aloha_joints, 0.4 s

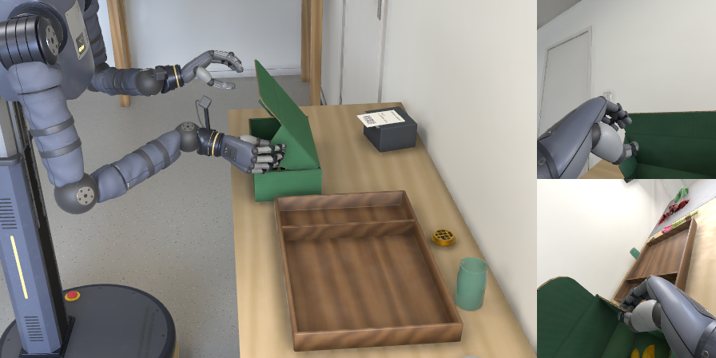R joints 8 12 -42 100 -60 -60 163, 581 -100 948, 92 37 -16, 37 -93 -5, 0, tips 15 40 125, 21 54 125, 5 55 126, -13 54 121, -27 53 109. L joints -4 24 -44 128 -74 -61 105, 473 119 1041, 90 -16 -41, -43 -49 -76, 32, tips 15 -23 124, 21 -70 125, 4 -70 125, -13 -71 122, -28 -73 109. Torso joints 766. Base. Camera 537 -1646 1786, 1 86 -51, 100 -2 -2
[-0.068, 0.417, -0.770, 2.235, -1.292, -1.063, 1.833, 0.34, 0.015, -0.023, 0.124, 0.021, -0.070, 0.125, 0.004, -0.070, 0.125, -0.013, -0.071, 0.122, -0.028, -0.073, 0.109, 0.148, 0.216, -0.726, 1.740, -1.051, -1.054, 2.839, 0.00, 0.015, 0.040, 0.125, 0.021, 0.054, 0.125, 0.005, 0.055, 0.126, -0.013, 0.054, 0.121, -0.027, 0.053, 0.109, 0.766, 0.000, 0.000, 0.000]

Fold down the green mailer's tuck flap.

[0.193, 0.338, -0.920, 2.218, -1.120, -1.040, 1.101, 0.34, 0.015, -0.023, 0.124, 0.021, -0.071, 0.125, 0.004, -0.071, 0.125, -0.012, -0.070, 0.122, -0.028, -0.073, 0.109, 0.150, 0.217, -0.726, 1.738, -1.035, -1.048, 2.832, 0.00, 0.016, 0.055, 0.120, 0.020, 0.049, 0.123, 0.005, 0.048, 0.123, -0.012, 0.049, 0.119, -0.027, 0.053, 0.109, 0.765, 0.000, 0.000, 0.000]
